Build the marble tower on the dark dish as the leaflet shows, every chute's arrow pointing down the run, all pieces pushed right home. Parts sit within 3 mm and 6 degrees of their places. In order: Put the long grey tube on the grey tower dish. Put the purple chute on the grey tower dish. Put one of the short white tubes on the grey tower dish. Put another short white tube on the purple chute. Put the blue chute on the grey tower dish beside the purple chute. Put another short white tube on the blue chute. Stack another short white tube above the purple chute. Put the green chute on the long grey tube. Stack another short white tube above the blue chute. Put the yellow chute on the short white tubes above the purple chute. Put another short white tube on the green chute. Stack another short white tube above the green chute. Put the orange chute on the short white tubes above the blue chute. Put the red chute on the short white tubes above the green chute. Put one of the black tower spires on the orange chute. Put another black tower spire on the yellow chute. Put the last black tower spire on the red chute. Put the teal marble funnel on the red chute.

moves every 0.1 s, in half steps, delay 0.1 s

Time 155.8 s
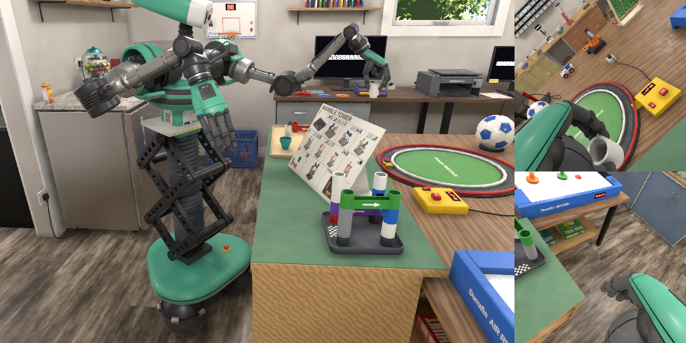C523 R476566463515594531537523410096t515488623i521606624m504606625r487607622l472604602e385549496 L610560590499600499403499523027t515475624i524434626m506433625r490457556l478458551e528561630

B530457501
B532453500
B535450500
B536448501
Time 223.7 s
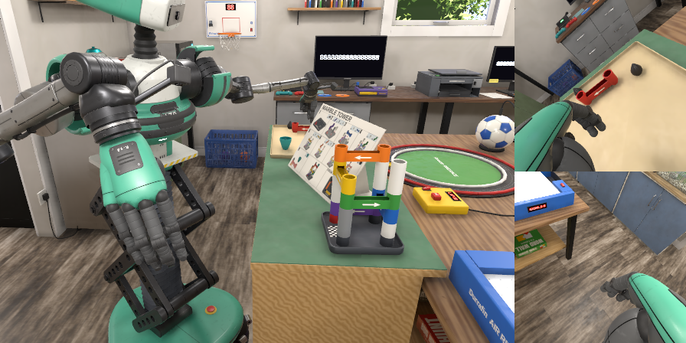C523 R466566363516594531535524409096t515488623i521606624m504606625r487607622l472604602e376549400 L562608678500600501493501400057t515489624i524417626m507417626r491460566l479461560e481565623

B476533500
B474536500
B473538500
B473539500
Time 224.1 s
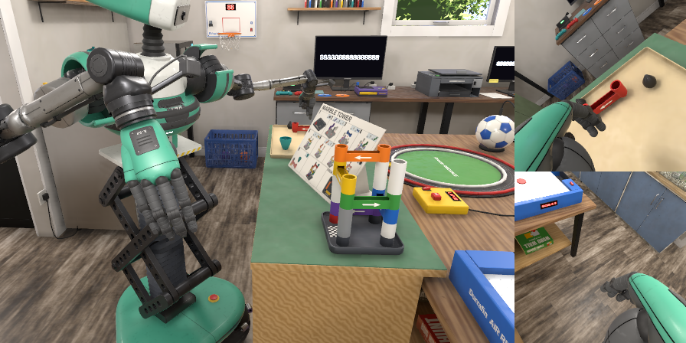C523 R467566381516594531535524409096t515488623i521606624m504606625r487607622l472604602e377549419 L563608697500600501493501400057t515489624i524417626m507417626r491460566l479461560e482565642

B473539500
B473538500
B474536500
B476533500
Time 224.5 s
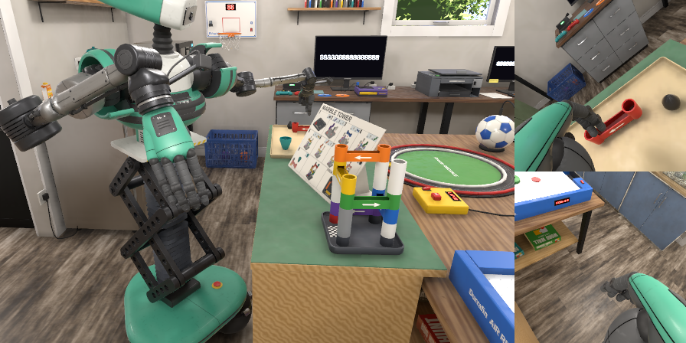C523 R469566402516594530535523409096t515488623i521606624m504606625r487607622l472604602e379549439 L565608718500600501493501400057t515489624i524417626m507417626r491460566l479461560e484565662

B479530500
B482526500
B485521500
B488516500
